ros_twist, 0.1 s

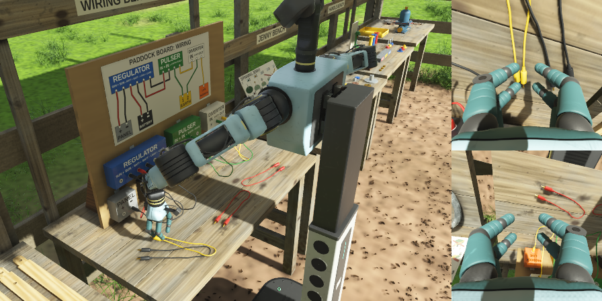R 298 -402 238, 7 2 -100, -18 98 1, 36, tips 19 -26 131, 19 26 131, -19 26 131, -19 -26 131. L 402 365 51, 0 0 -100, -25 97 0, 22, tips 19 20 131, 19 -19 131, -19 -18 131, -19 18 131. Base. Camera -411 1101 992, 50 -71 -49, -82 -57 -2

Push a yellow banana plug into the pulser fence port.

right_twist: {linear: {x: 0.000, y: 0.000, z: 0.000}, angular: {x: 0.00, y: 0.00, z: 0.00}}
right_gripper: {position: 0.036}
right_thumb: {thumb_x: 0.000, thumb_y: 0.000, thumb_z: 0.000}
right_index: {index_x: 0.000, index_y: 0.000, index_z: 0.000}
right_middle: {middle_x: 0.000, middle_y: 0.000, middle_z: 0.000}
right_ring: {ring_x: 0.000, ring_y: 0.000, ring_z: 0.000}
left_twist: {linear: {x: -0.001, y: -0.004, z: -0.076}, angular: {x: 0.00, y: 0.00, z: 0.00}}
left_gripper: {position: 0.011}
left_thumb: {thumb_x: 0.000, thumb_y: -0.013, thumb_z: -0.010}
left_index: {index_x: 0.000, index_y: 0.057, index_z: -0.020}
left_middle: {middle_x: 0.000, middle_y: 0.046, middle_z: -0.020}
left_ring: {ring_x: 0.000, ring_y: -0.046, ring_z: -0.021}
cmd_vel: {linear: {x: 0.000, y: 0.000}, angular: {z: 0.00}}
